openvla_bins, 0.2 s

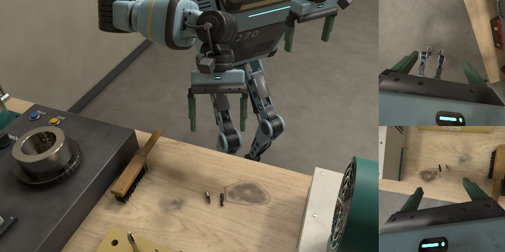R 63 -1 703, 3 98 20, -99 0 11, 97. L 324 -233 873, 8 74 66, -93 29 -22, 110. Camera 1504, -8 -74 -66

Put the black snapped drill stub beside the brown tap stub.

127 124 129 126 129 127 255 128 128 128 128 128 128 255
